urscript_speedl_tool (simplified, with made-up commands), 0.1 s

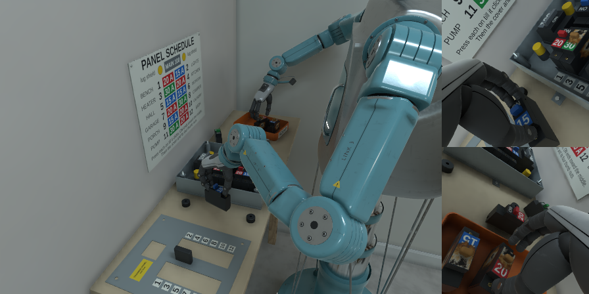R 163 560 1202, 0 100 1, -77 0 -64, 52, tips 15 13 124, 23 80 125, 6 80 125. L -27 531 668, 0 100 -1, 80 0 -60, 37, tips 16 -20 124, 24 -72 126, 7 -72 125. Base. Camera 631, -2 51 86, 100 3 0

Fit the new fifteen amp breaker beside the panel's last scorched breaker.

right: speedl(in_tool([0.019, 0.106, -0.125, -0.02, 0.05, -0.31]), a=5)
right: rq_move(105)
right: set_thumb([-0.002, 0.009, 0.003])
right: set_index([0.000, -0.010, 0.000])
right: set_middle([0.000, -0.014, 0.001])
left: speedl(in_tool([-0.003, 0.000, -0.012, 0.01, 0.00, 1.14]), a=5)
left: rq_move(196)
left: set_thumb([0.000, 0.000, 0.000])
left: set_index([0.000, 0.000, 0.000])
left: set_middle([0.000, 0.000, 0.000])
set_base([0.000, 0.000, 0.00])
